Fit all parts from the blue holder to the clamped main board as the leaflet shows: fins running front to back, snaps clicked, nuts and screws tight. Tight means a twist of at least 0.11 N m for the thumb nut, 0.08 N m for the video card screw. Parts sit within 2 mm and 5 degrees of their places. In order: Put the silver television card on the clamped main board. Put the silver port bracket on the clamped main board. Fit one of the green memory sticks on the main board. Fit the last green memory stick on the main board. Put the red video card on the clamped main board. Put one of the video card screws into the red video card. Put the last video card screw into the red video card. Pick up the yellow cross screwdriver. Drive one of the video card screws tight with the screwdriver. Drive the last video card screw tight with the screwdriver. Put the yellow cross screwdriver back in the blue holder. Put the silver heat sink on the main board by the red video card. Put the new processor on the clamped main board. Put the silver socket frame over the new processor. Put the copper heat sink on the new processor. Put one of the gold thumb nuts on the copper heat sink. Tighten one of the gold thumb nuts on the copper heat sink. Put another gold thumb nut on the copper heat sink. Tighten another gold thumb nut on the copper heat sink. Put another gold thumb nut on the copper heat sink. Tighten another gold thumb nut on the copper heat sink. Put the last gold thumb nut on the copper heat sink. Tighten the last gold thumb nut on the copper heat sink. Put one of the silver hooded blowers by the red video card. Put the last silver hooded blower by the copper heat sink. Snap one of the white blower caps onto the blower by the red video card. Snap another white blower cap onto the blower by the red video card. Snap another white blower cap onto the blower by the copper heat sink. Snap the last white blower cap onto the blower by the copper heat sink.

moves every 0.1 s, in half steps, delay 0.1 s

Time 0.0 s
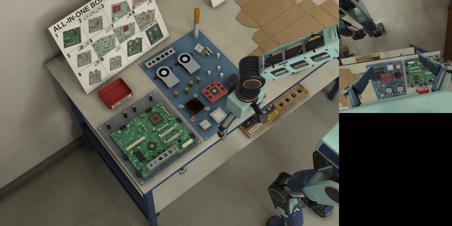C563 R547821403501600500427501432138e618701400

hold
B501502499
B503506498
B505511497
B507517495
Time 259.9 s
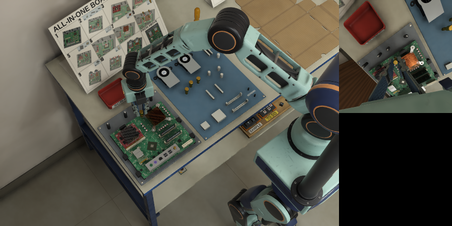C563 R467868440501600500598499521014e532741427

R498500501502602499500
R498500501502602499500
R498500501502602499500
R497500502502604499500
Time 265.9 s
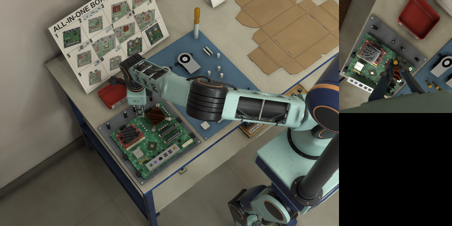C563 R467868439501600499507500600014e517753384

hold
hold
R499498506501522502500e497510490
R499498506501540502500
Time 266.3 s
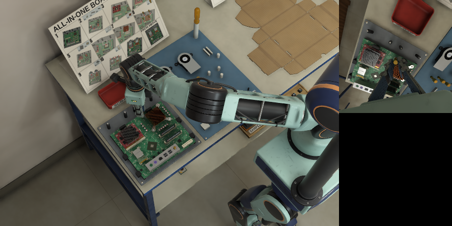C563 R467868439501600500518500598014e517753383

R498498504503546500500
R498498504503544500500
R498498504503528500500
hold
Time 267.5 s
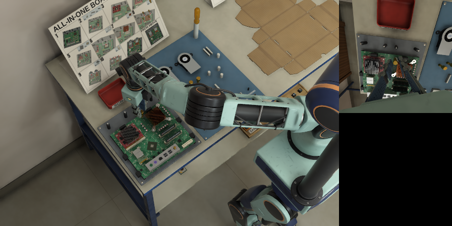C563 R467867440501600500551499586022e516756381

R504468502500496500500
R515464509501476502500
R529472521500454500505
R543484530502434499500
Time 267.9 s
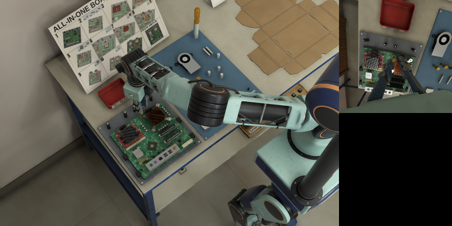C563 R469861441500600500540500592022e518752381

R554494537502420499500
R556500537500416500500e518462537
R558500539500414500500
R559500540500410500500
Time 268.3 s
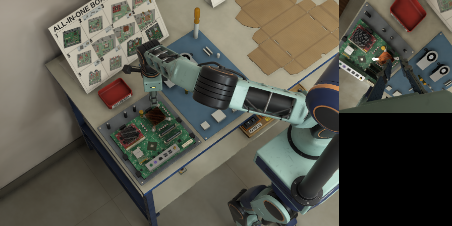C563 R481860449500600500481500598027e522743387

R556498537499412498500
R556500537500412497500
R558500539502412499500
R559500538499412498500
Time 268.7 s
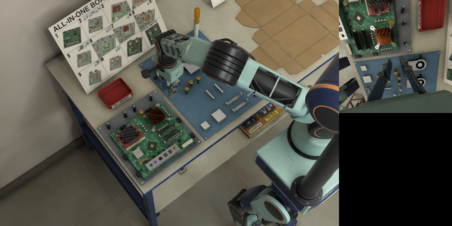C563 R493860457500600500423500564027e527734399

R556500537499414498500
R552504535500420497500e527484548
R546512530500430497500e519492541
R530528520500452500500e508506537
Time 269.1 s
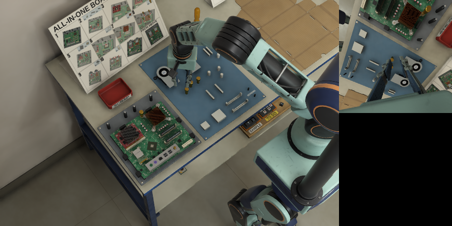C563 R505861465500600499400500508027e534728411

R519538511500474500500
R508532504500488500500
R501518502500496500500
R501508502
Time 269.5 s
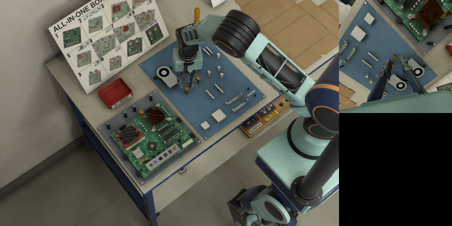C563 R509868467500600499401500488027e535731418

R500504500
hold
hold
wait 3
R500518497500498500500
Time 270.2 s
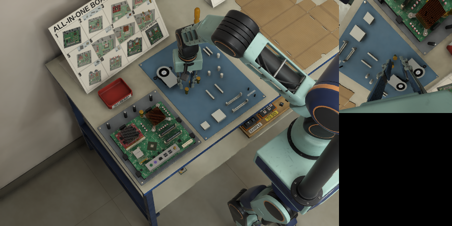C563 R509868467500600499401500489027e535731418

R502536493
R502536496502498499500
R502522499
R499510498
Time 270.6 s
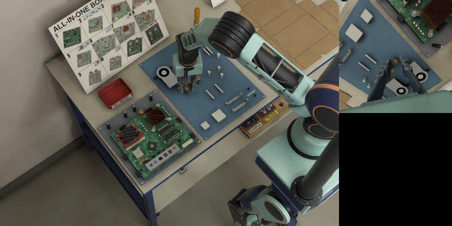C563 R509875466501600499401501487027e533734420

hold
hold
R500500500500500500472
hold
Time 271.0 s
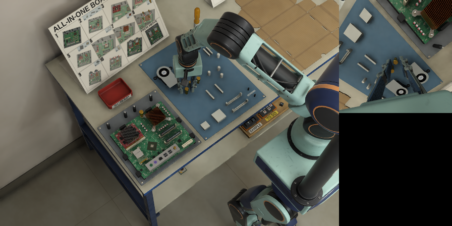C563 R509875466501600500401501487027e532735420

hold
hold
hold
hold
